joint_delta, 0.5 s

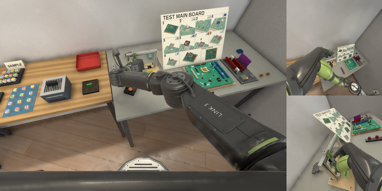R joints 70 -18 -111 38 -162 81 1, 670 51 89, 86 16 -48, 21 -98 5, 2, tips 15 35 124, 16 60 125, 7 45 63, -10 43 56, -22 42 51. L joints 117 48 -52 89 105 -91 80, 426 154 616, -3 -77 -64, -99 -6 12, 96, tips 15 12 123, 21 -106 124, 4 -106 125, -13 -107 122, -28 -104 102. Torso joints 451. Base. Head 0 56. Camera 95 3 588, 56 0 -83, 0 -100 0

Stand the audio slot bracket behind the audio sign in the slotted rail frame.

R488486499463504479490498t502513496i502486495r500500500l501499501 B500500500
